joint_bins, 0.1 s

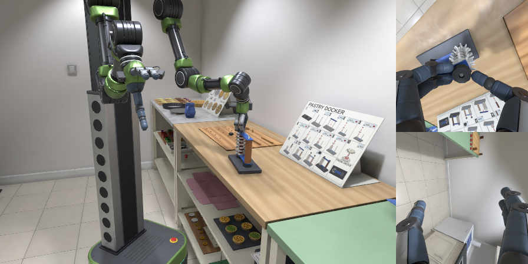R joints 35 9 121 0 -106 -1, 534 -537 374, 74 -50 -45, 38 -25 89, 126, tips 0 -75 146, 12 74 147, -12 74 147. L joints -20 19 77 -39 -110 -74, 552 118 149, 0 0 -100, -8 100 0, 28, tips 0 23 129, 12 -21 131, -12 -22 130. Torso joints 824. Base. Camera 966 -1069 482, -46 85 -26, 88 48 1

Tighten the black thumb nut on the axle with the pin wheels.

128 128 128 128 128 128 255 128 128 128 128 128 128 128 128 128 128 128 128 128 128 128 56 128 128 128 128 128 128 128 128 128 128 128 128 128
